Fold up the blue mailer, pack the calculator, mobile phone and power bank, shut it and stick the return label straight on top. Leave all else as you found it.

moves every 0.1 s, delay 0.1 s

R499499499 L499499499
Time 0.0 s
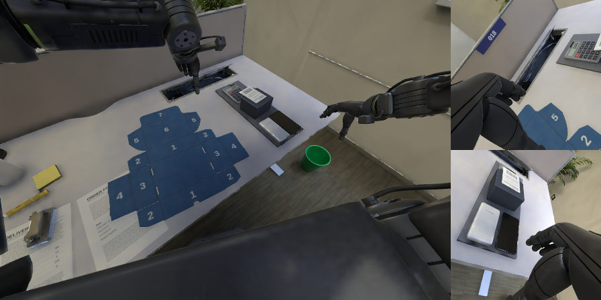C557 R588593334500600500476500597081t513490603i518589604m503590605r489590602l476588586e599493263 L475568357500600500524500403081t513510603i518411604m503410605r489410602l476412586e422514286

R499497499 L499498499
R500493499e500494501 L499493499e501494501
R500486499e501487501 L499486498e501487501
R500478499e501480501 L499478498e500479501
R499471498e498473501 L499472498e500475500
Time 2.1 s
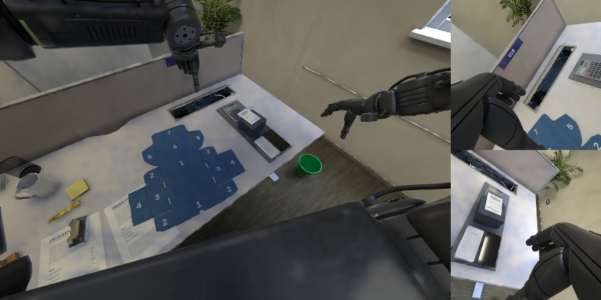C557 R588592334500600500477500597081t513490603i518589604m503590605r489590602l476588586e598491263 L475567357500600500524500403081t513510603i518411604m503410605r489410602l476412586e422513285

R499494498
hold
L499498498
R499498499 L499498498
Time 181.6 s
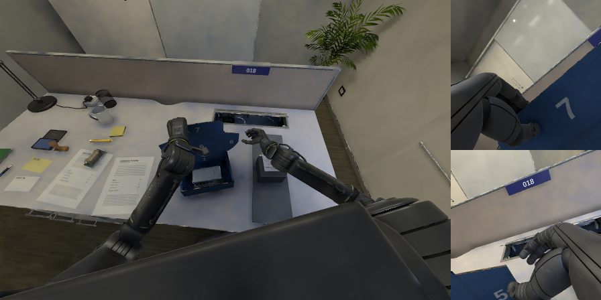C557 R521627349419547536541500591034t513517604i518562605m503563605r490563602l477565592e602603262 L461607344487576563516565425002t512471604i517456604m503457605r489454602l477443591e429622244

L503503475519500503500r501504498e496507462
L503504478523500505500t503480492m501507496
L502505484524500505500
L502507489524500505500
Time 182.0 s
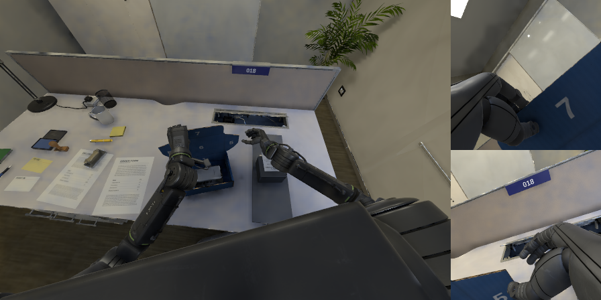C557 R521627349419547536540500591034t513517604i518562605m503563605r490563602l477565592e602604262 L461608338483559579513580442001t512470604i517455604m503457605r490455602l477443591e428624232

L502509491524500505500
L501512493524500505500
L501517494523501505500
L501523496522501505500
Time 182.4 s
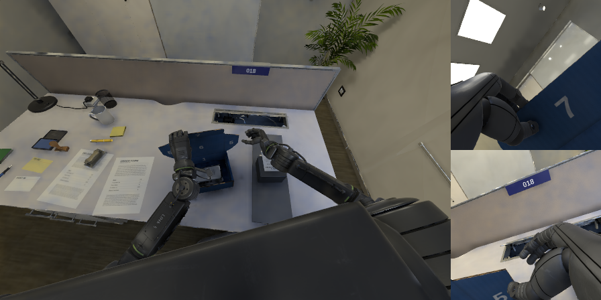C557 R521627350419547536540500591034t513517604i518562605m503563605r490563602l477565592e602604263 L462610336480536591508593465001t512468603i517454604m503456605r490454602l477443591e428625227

L501529497518501504500t502483493m501508496l500501500
L500534499514501503500t502485494i499510496m501510495r501506497
L499538503509501501500
L498539509
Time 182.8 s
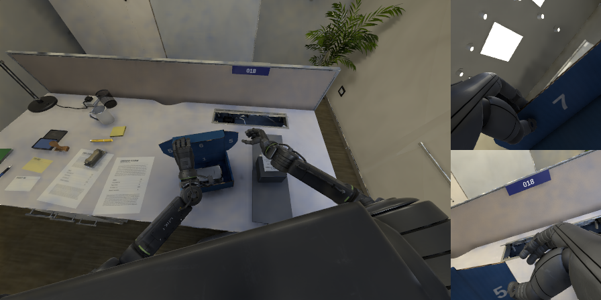C557 R521627350419547536541500591034t513517604i518562605m503563605r490563602l477565592e602604262 L462620336480518596503598482000t512467603i516456604m502456605r490456601l476444591e426624230

L497533511i500508497r500502499l501501500
L498522509i501507497m502508496
hold
hold
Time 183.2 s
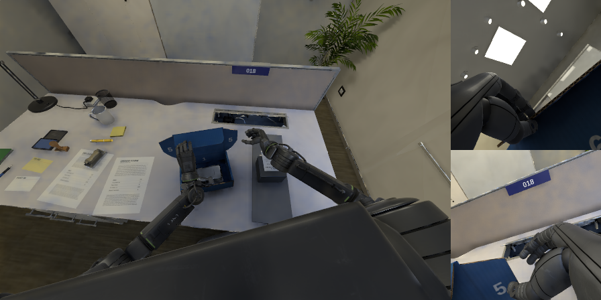C557 R521627350419547536541500591034t513517604i518562605m503563605r490563602l477565592e602604263 L462627339480515597503599485004t513467603i518453605m502450607r490453602l477445591e427624234

Lt501486494i499512495m502515493r500503499
hold
L499500500500500500500
L499500500
Lm503518491
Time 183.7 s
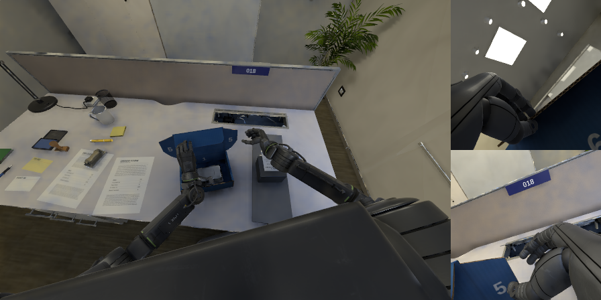C557 R521627350419547536540500591034t513517604i518562605m503563605r490563602l477565592e602604263 L462626339480514597502599486003t512467603i517453605m501450607r489454602l477445591e427624235

Lm503519490r501503499
hold
hold
Lt499486495m500517491
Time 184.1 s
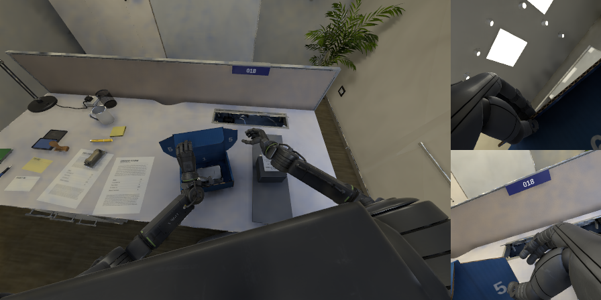C557 R521627350419547536540500591034t513517604i518562605m503563605r490563602l477565592e602604263 L462626339480513597502599487002t513467603i517454605m505452607r490455601l477445591e428624235

L500500500500500500500
hold
hold
Lm503517491
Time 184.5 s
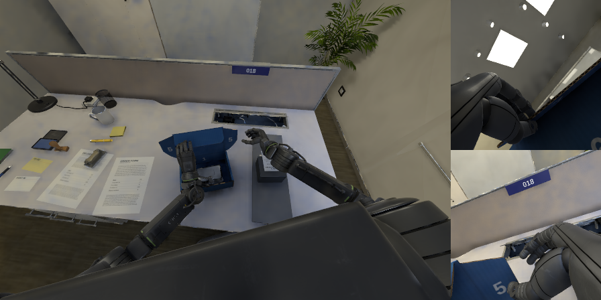C557 R521627350419547536540500591034t513517604i518562605m503563605r490563602l477565592e602604262 L462625339480512597501599488002t511468604i517454605m502453606r490455601l477445591e427624235

Lt501487495i500509496m502515492
L498504500498500499500t501493498i500504498m502508496r500501500
L499508500496500498500t499500500i500499500m499500500r500499500
L500509500495500498500t499501500m496499500l500499500
Lt499502500i500499500m498499500r500498500l500498500
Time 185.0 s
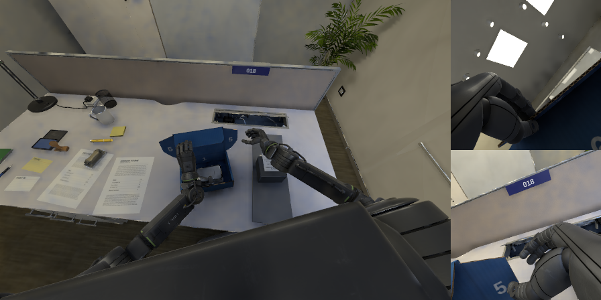C557 R521627350419547536540500591034t513517604i518562605m503563605r490563602l477565592e602604262 L462627339480514597502599486005t512469604i518452605m503451607r490454602l477445591e428624234

Lt500502500i500499500m499500499r500498500l500497500
Lt500502499i500499499m499499498r500497499l500496500
Lt501509500i500492499m500489499r500492500l500491500
Lt501515500i500485499m501489498r500484500l500489500
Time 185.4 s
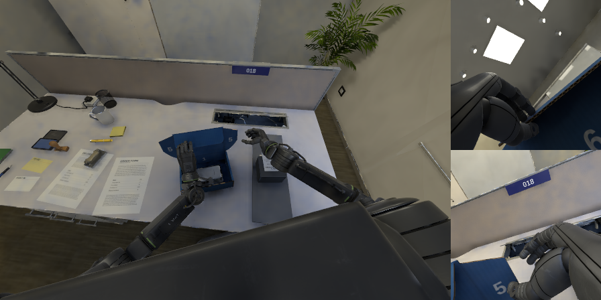C557 R521627350419547536540500591034t513517604i518562605m503563605r490563602l477565592e602604262 L462628338480516597503599484011t511472604i518449605m501447607r490451601l477441591e428624234

Lt501514501i499482499m501484497r500487501l500489500
Li499485499m502492499r500490500l500494500
L499500500i500491499r500492500
Li501501501m501501501l500501500
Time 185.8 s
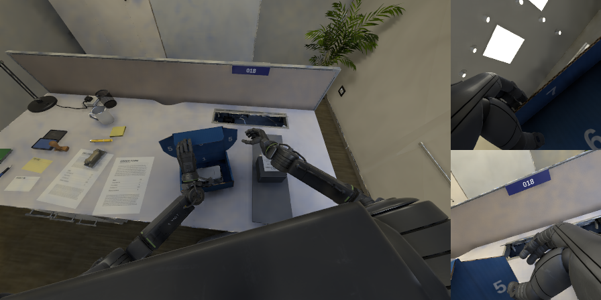C557 R521627349419547536540500591034t513517604i518562605m503563605r490563602l477565592e602604262 L462628338480517597503599484043t512486605i517429604m503432605r490434602l477430592e428624234

Li501506501m500503500r500497500l500502500
Lm500504500r499500500l500502500
L500498493m500505500r500503500
L502496483i500504500
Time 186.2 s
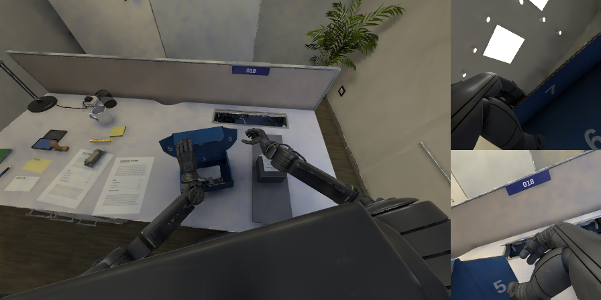C557 R521627349419547536540500591034t513517604i518562605m503563605r490563602l477565592e602604262 L462628338480517597503599484042t512487605i518432605m503432605r489430602l477432592e428624234

L504494473m500504500r500503500
L504493468499500499500
L501493466498501495500
L495494467495502488500
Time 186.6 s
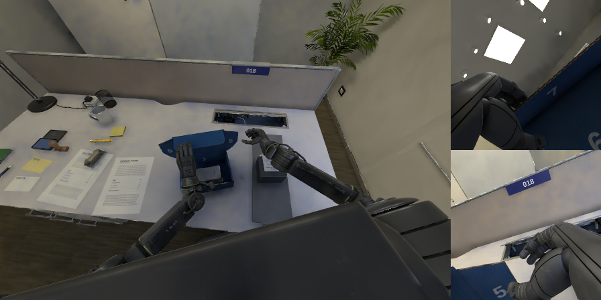C557 R521627349419547536540500591034t513517604i518562605m503563605r490563602l477565592e602604262 L463626330480518596504598483040t512487605i518435605m503435605r489434602l477432592e426624226

L487495469492503483500
L480496473491504480500i500499501
L474498477491504479500i500499501
L470500481491504479500i500499500
